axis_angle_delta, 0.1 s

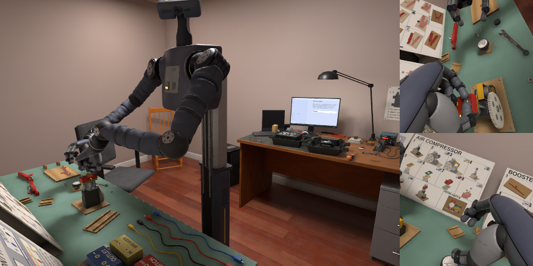R 498 -279 983, 29 51 -81, 83 29 47, 46, tips 15 16 124, 24 77 126, 7 77 126, -10 40 66, -21 39 60. L 471 -62 988, 0 1 -100, -52 85 1, 0, tips 17 -34 106, 19 -55 108, 6 -44 68, -10 -40 60, -21 -39 54. Base. Camera 637 978 1383, -54 -81 -23, -83 56 -2

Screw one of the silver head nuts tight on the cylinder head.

right position: 0.0 -0.1 0.0; rotation: 0.89 0.45 0.02 0.1; gripper: 4.6; thumb: 0.0 0.0 0.0; index: 0.0 0.0 0.0; middle: 0.0 0.1 0.0; ring: 0.0 0.0 0.0; little: 0.0 0.0 0.0
left position: 0.0 -0.1 -0.1; rotation: -0.02 0.00 -1.00 24.5; gripper: 0.0; thumb: 0.1 -0.7 -0.3; index: 0.1 0.7 -0.3; middle: 0.0 0.0 -0.3; ring: -0.1 0.0 -0.2; little: 0.1 -0.1 -0.2
base: 0.0 0.0 0.0
